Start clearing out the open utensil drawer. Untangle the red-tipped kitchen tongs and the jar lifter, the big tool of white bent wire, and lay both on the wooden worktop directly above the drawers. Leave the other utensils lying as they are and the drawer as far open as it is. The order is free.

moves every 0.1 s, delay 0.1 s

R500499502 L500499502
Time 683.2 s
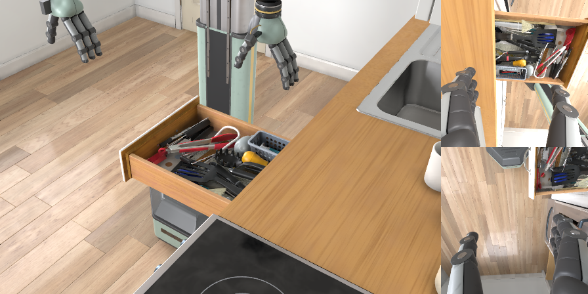C537 R406638536500600500582500443126t500425645i523574647m500574647r477574647e395544609 L528647518500600500418500557126t500576645i523426647m500426647r477426647e572526559

L499500503500498501500t500496500i500504500m500504500r500504500
L498502505501495502500t500493500i500508500m500508500r500508500
L496505507502490503500t500490500i500510500m500510500r500510500
L494507510502486505500t500489500i500510500m500510500r500510500
L493509511502484506500t500491500i500510500m500510500r500510500
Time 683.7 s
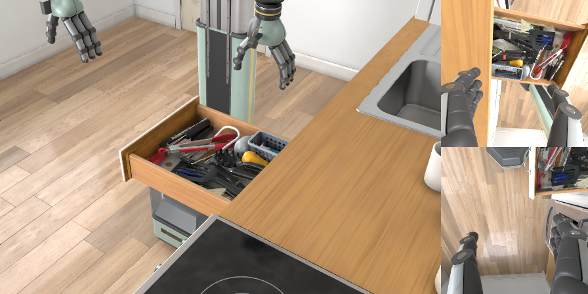C537 R406638536500600500582500443126t500425645i523574647m500574647r477574647e395544609 L526649521495600502411494545110t500565645i523437647m500437647r477437647e576530559

L493509512503483506500t500493500i500510500m500510500r500510500
L493510513503482506500t500494500i500511500m500511500r500511500
L493510512503483507500t500494500i500511500m500511500r500511500
L493509512503483507500t500493500i500511500m500511500r500511500
L493509513503483506500t500492499i500511500m500511500r500511500
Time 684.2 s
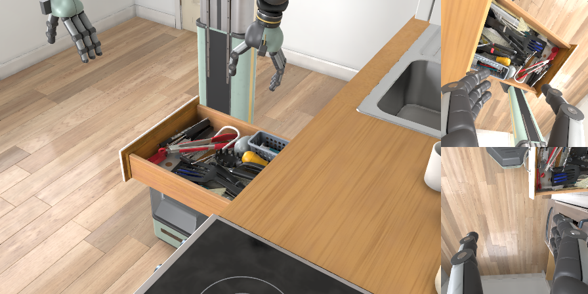C537 R406638536500600500582500443126t500425645i523574647m500574647r477574647e395544609 L522655527481598504403481513085t500556646i523454647m500454647r477454647e585539561

L493510513503482506500t500491499i500511500m500511500r500511500
L493510513503482506500t500491500i500505500m500505500r500505500
L493510512503483506500t500490500i500505500m500505500r500505500
L493510512503483506500t500490500i500504500m500504500r500504500
L493511512504483505500t500490500
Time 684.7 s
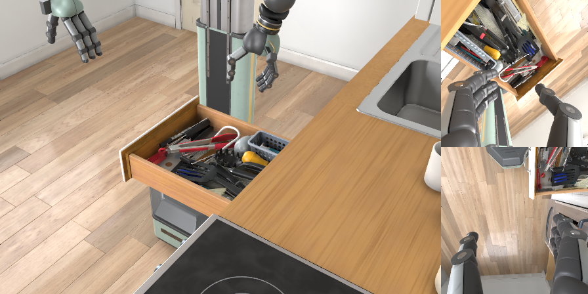C537 R406638536500600500582500443126t500425645i523574647m500574647r477574647e395544609 L518661533469595502407470480062t500543645i523464647m500464647r477464647e592546563

L492512512504483504500t500497499i500503499m500503499r500503499
L492512511504482503500t500485497i500509498m500509498r500509498
L492513510504482502500t500498500i500501500m500501500r500501500
L493514510505483501500t500495499i500501500m500501500r500501500
L493515510505484500500t500503501i500496501m500496501r500496501
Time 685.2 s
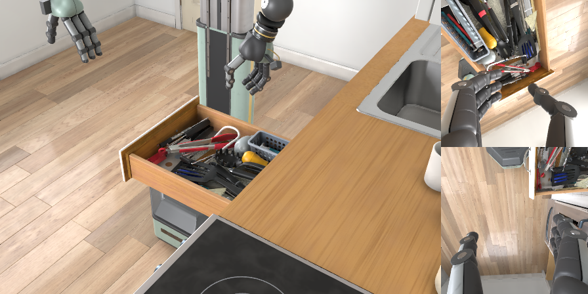C537 R406638536500600500582500443126t500425645i523574647m500574647r477574647e395544609 L514668538465593499420469448047t500534644i523469646m500469646r477469646e594553562

L493516509506483499500
L492516508506483498500
L492517507506483497500
L492518507507483497500
L492519507508483497500
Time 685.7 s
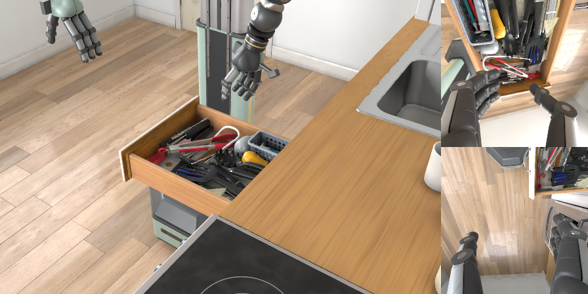C537 R406638536500600500582500443126t500425645i523574647m500574647r477574647e395544609 L510678541468595500441480422052t500536645i523466647m500466647r477466647e596572557

L493519506508483496500
L493519506508484496500
L492518506507484496500
L492518507507484496500
L492519507508484495500
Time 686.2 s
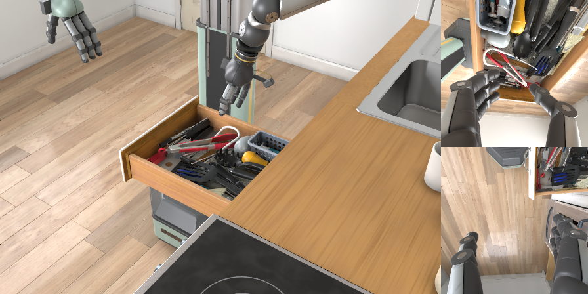C537 R406638536500600500582500443126t500425645i523574647m500574647r477574647e395544609 L506689544474596505467496406052t500536645i523466647m500466647r477466647e593599558

L492519507508483495500
L492519507508483496500
L493519507508483496500e486520496
L493519507508484496500e486515494
L492519506508484496500e486513494
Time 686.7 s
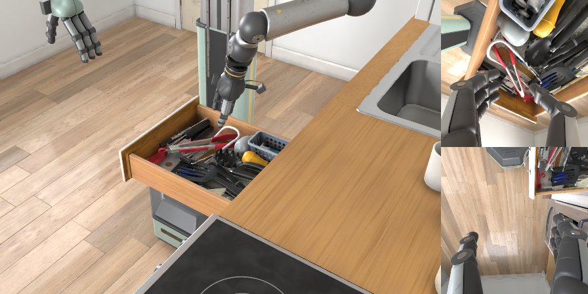C537 R406637536500600500582500443126t500425645i523574647m500574647r477574647e395544609 L502700548479597513498513401052t500536645i523466647m500466647r477466647e586614556

L492519507508483496500e486515496
L492518506507484496500
L493518507507484496500
L494514505506487497500e490509497
L496510504504491498500e493503496
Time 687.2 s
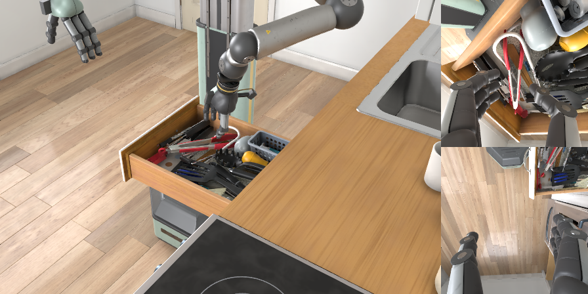C537 R406638536500600500582500443126t500425645i523574647m500574647r477574647e395544609 L498710551481596521528526407052t500536645i523466647m500466647r477466647e579621555

L498505502502494499500e496502498
L499502503e498501499
hold
hold
hold
hold
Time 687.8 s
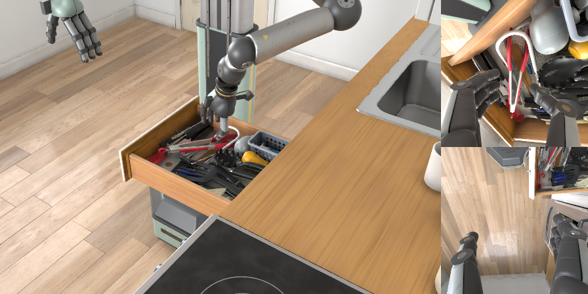C537 R406638536500600500582500443126t500425645i523574647m500574647r477574647e396544609 L497712551480596522533527410052t500536645i523466647m500466647r477466647e579621555

hold
L500498502
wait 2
L498500501
L492504499
L484510498
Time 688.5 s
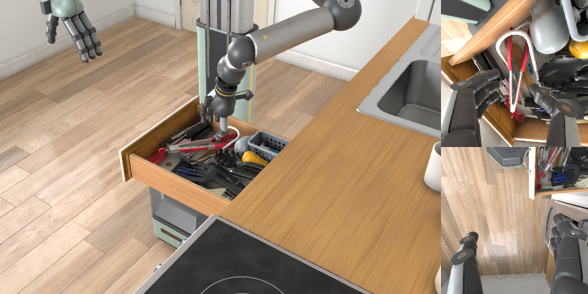C537 R406637536500600500582500443126t500425645i523574647m500574647r477574647e396544609 L496713551481596522533527410052t500536645i523466647m500466647r477466647e577623555

L477515498499500500500
L475517498
L481517499
L488517501
L494515504499500501500
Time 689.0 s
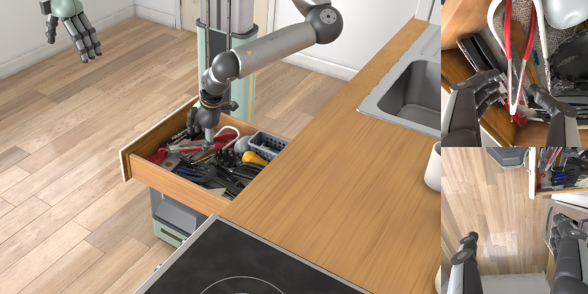C537 R406638536500600500582500443126t500425645i523574647m500574647r477574647e396544609 L486722550481596521533527409052t500536645i523466647m500466647r477466647e567632554

L496513505
L499508503
hold
hold
Lt500498500i500502500m500502500r500502500
Lt500495500i500505500m500505500r500505500
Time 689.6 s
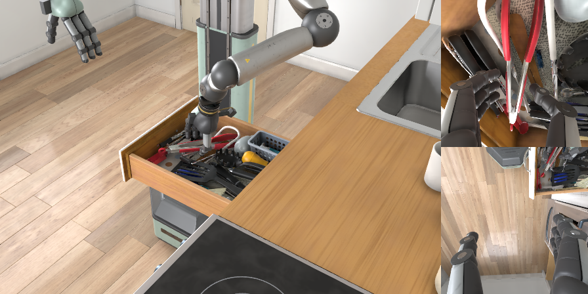C537 R406638536500600500582500443126t500425645i523574647m500574647r477574647e396544609 L485726551480596520532526409051t500535645i523467647m500467647r477467647e566634556

L499500501i500505500m500505500r500505500
Lt500495500i500505500m500505500r500505500
Lt500495500i500505500m500505500r500505500
Lt500495500i500505500m500505500r500505500
Lt500495500i500505500m500505500r500505500
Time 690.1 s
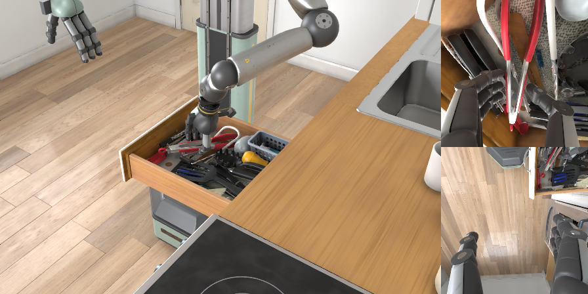C537 R406638536500600500582500443126t500425645i523574647m500574647r477574647e396544609 L485726551480596520532526409037t500529645i523474647m500474647r477474647e566634556

Lt500495500i500505500m500505500r500505500
Lt500495500i500505500m500505500r500505500
Lt500495500i500505500m500505500r500505500
Lt500499500i500501500m500505500r500505500
Lm500501500r500505500
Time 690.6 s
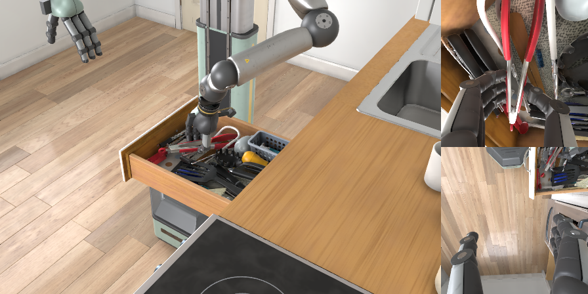C537 R406638536500600500582500443126t500425645i523574647m500574647r477574647e396544609 L485726551480596520532526409026t500524645i523479647m500480647r477482647e566634556

Lr500505500
Lt500493498i500504499m500504499r500502499
Lt500483494i500510497m500509497r500507497
Lt500474489i500514495m500514495r500512495
L500499502t500475489i500512496m500513495r500513495
Li500510497m500512496r500514495
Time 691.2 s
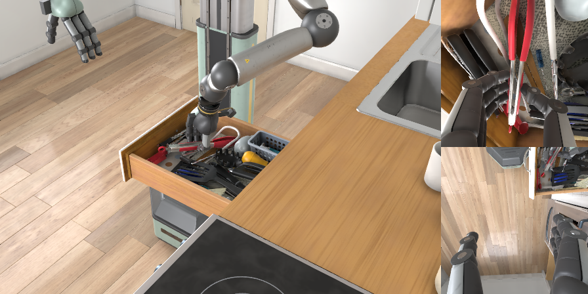C537 R406638536500600500582500443126t500425645i523574647m500574647r477574647e396544609 L485726551480596520532526409012t500515642i523486645m500486645r477486646e566634556

Lt500482492m500513496
Li500510497
hold
L499498500500499500500t500481491
L493495498500498500500
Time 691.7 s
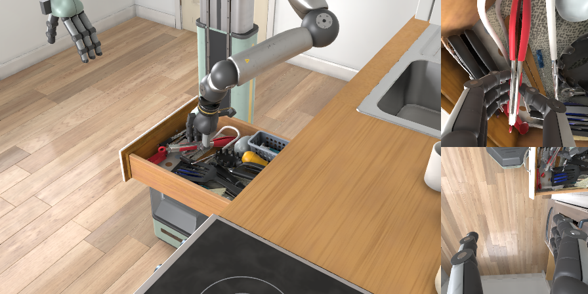C537 R406638536500600500582500443126t500425645i523574647m500574647r477574647e396544609 L485726551480596520533526409011t500515643i523486645m500487646r477487646e566634556

L486491496500496500500
L483488495500495500500
L483484494500495500500
L488479494500495500500
L493472495499494499500e498485486
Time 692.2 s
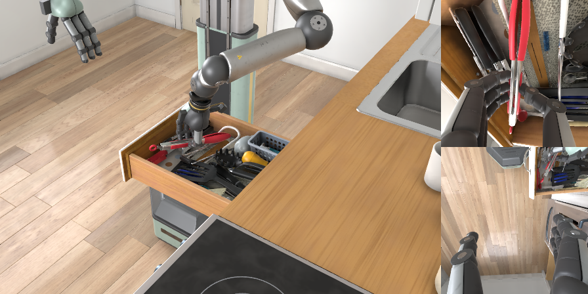C537 R406638536500600500582500443126t500425645i523574647m500574647r477574647e396544609 L477719547478596519540527412011t500515643i523486646m500487646r477487646e562634553

L500464497500494499500e504472479
L503460498500494500500e508465478
L504466499500495500500e508470483
L503475500500496500500e504478489
L502487501e501489494
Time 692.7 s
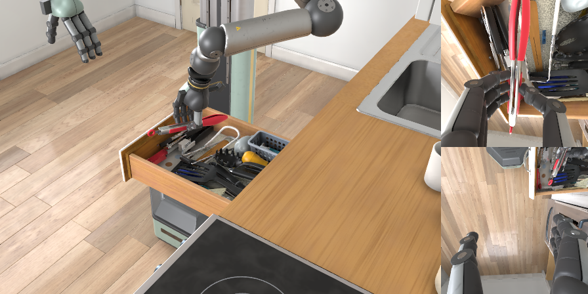C537 R406637536500600500582500443126t500425645i523574647m500574647r477574647e396544609 L478702546476596516549526417011t500515643i523486646m500487646r477487646e565619544

hold
L499499501
hold
hold
hold
L506494495500500499500
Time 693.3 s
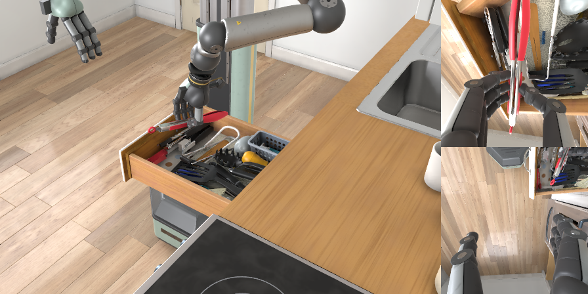C537 R406638536500600500582500443126t500425645i523574647m500574647r477574647e396544609 L478701545476596516550526417011t500515643i523486646m500487646r477487646e566618544

L514489488500499498500
L522483480499499498500t500482492i500510496m500513495r500514494e512479497
L528478475499499497500e514471495
L532475471499498497500
L534475469498498496500e516472499
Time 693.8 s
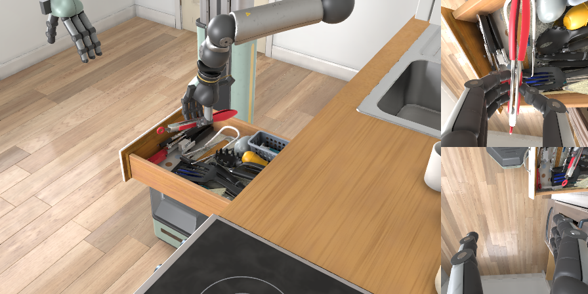C537 R406637536500600500582500443126t500425645i523574647m500574647r477574647e395544609 L488694535480597515552523418011t500516643i523487646m500487646r477487646e573607543

L534475469498498496500e514474500
L533476469499498497500e511478501
L534478469499498497500e511478502
L534480469498498496500e509480502
L535484469498498496500e506488502
